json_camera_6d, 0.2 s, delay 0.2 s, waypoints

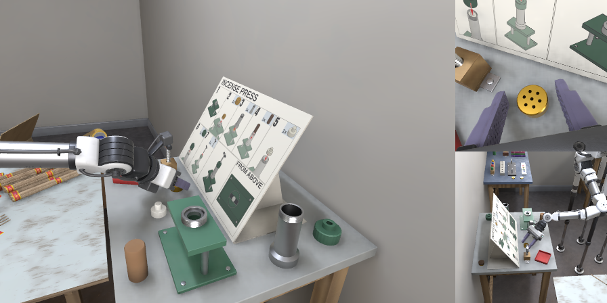R -138 82 734, 37 33 87, 85 25 -45, 55. Base. Camera 1192, 5 -91 -42
{"arm": {"position": [-0.138, 0.082, 0.734], "rotation": [0.370, -0.910, 0.188, 0.854, 0.254, -0.455], "gripper": 0.055}, "base": [0.000, 0.000, 0.000]}

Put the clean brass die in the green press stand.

{"arm": {"position": [-0.138, 0.081, 0.734], "rotation": [0.370, -0.910, 0.189, 0.854, 0.253, -0.455], "gripper": 0.015}, "base": [0.000, 0.000, 0.000]}
